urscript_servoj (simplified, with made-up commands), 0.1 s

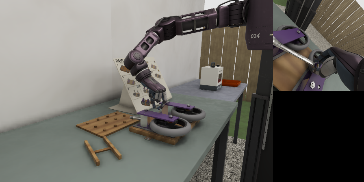R joints 80 37 -116 68 137 -67 -114, 463 -159 97, -2 2 -100, -57 82 3, 10, tips 12 27 104, 19 52 105, 5 48 105, -8 36 47, -18 35 43. Torso joints 777. Base. Camera 836 449 307, -41 -89 -21, -91 42 1
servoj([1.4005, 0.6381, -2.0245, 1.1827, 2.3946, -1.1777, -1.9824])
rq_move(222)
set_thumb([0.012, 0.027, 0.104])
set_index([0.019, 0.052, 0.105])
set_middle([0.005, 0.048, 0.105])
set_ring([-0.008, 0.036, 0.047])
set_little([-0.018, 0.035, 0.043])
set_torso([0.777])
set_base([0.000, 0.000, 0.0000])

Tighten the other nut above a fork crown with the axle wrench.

servoj([1.3983, 0.6237, -2.0198, 1.1686, 2.3954, -1.1813, -1.9777])
rq_move(254)
set_thumb([0.015, 0.040, 0.100])
set_index([0.018, 0.042, 0.101])
set_middle([0.005, 0.045, 0.103])
set_ring([-0.008, 0.035, 0.047])
set_little([-0.018, 0.034, 0.044])
set_base([0.000, 0.000, 0.0002])
